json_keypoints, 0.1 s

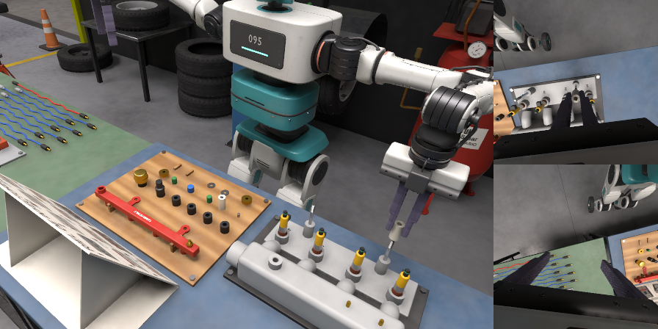R 350 -460 308, 0 0 -100, 26 97 0, 128. L 328 552 155, 0 0 -100, -13 99 0, 19. Base. Camera 897 636 651, -61 -53 -60, -67 74 4
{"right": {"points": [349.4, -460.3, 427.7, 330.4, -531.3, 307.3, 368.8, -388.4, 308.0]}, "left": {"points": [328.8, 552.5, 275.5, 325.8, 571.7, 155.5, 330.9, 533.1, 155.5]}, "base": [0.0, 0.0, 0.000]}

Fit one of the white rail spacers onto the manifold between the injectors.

{"right": {"points": [349.3, -460.4, 427.6, 330.3, -531.4, 307.3, 368.8, -388.5, 308.0]}, "left": {"points": [327.9, 552.3, 261.6, 326.4, 562.1, 141.6, 329.1, 542.3, 141.6]}}
